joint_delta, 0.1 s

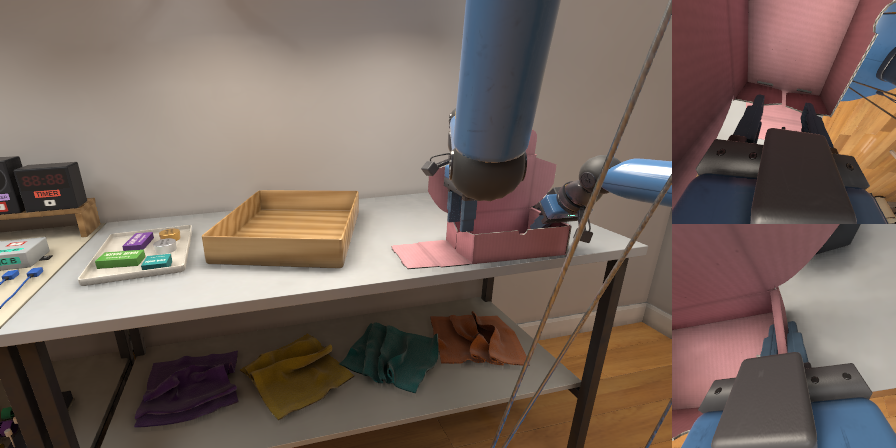R joints -11 -12 98 -11 -45 16, 494 -163 772, 67 0 -74, 0 -100 0, 13. L joints -22 11 91 0 -102 -68, 473 58 816, 1 -1 -100, -100 -1 -1, 55. Torso joints 692. Base. Camera -321 458 1121, 93 -13 -34, -15 -99 -3

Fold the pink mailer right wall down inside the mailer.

R497498500496503505511 L501496491500511498501 T499 B500500500
